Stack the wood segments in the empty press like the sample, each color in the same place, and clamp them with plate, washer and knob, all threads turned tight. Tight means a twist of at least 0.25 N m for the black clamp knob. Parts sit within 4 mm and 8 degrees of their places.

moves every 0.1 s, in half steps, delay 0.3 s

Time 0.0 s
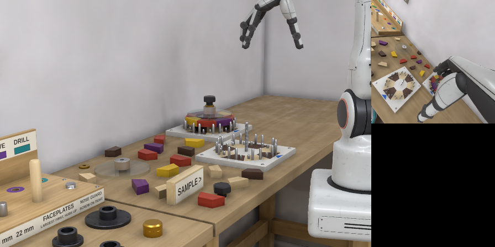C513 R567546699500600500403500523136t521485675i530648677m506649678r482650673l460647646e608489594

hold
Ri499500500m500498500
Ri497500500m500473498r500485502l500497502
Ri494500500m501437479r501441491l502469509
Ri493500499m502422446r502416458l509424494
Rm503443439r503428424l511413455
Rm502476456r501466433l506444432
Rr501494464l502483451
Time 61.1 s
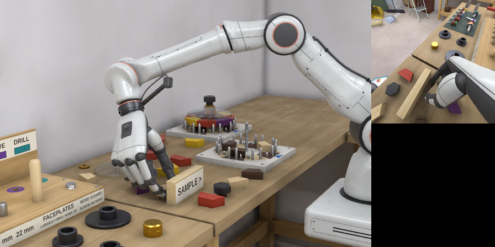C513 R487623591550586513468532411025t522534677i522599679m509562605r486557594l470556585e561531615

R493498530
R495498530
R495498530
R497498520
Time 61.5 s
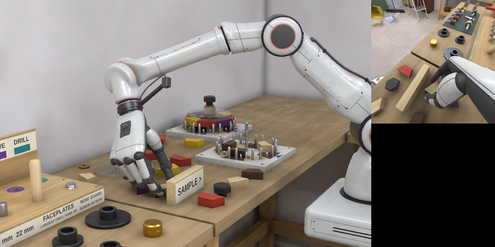C513 R485623596550586512468532411025t522534677i522599679m509562605r486557594l470556585e560533617

R500498508
hold
hold
R502490498
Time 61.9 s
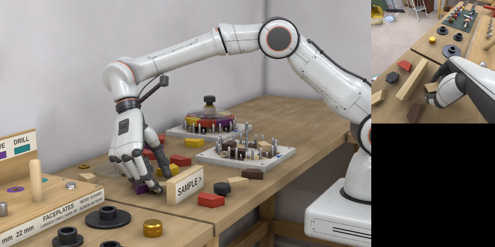C513 R484623602550586512468531411025t522534677i522599679m509562605r486557594l470556585e559534619

R504480496500502502500
R504470496
R504462498500498502500
R502460500494488504500
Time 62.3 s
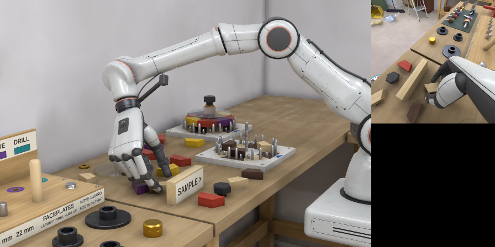C513 R484622602550586512467532411025t522534677i522599679m509562605r486557594l470556585e559534619

R502460500488480511500
R502470502483470515500
R500480502479460517500
R500500504473454517500
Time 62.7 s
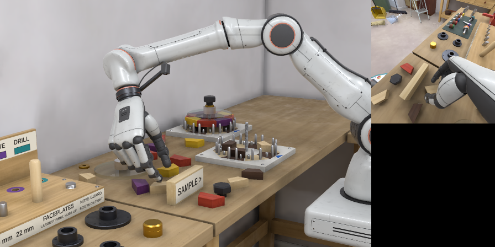C513 R483615601546588512471528408025t522534677i522599679m509562605r486557594l470556585e561532619

R502514504469450515500
R504520504469452511500
R502520504470458509500
R502518504478470505500
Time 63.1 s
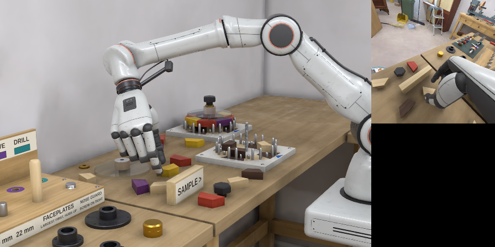C513 R482612601530595508499508400025t522534677i522599679m509562605r486557594l470556585e561532620

R502516502488482501500
hold
R504502500
hold
